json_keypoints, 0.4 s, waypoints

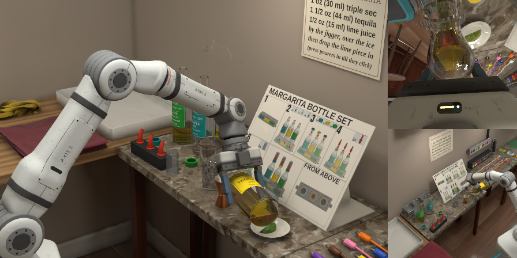R 633 14 108, -2 -54 -84, 100 -3 -1, 77. Base. Camera 23 -1228 865, 33 86 -38, 93 -36 0
{"arm": {"points": [635.5, 79.2, 208.7, 584.6, 15.8, 108.0, 681.6, 13.2, 107.3]}, "base": [0.0, 0.0, 0.000]}

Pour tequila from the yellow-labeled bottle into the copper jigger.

{"arm": {"points": [634.9, 80.6, 210.7, 589.1, 16.1, 110.5, 676.2, 13.8, 110.0]}}
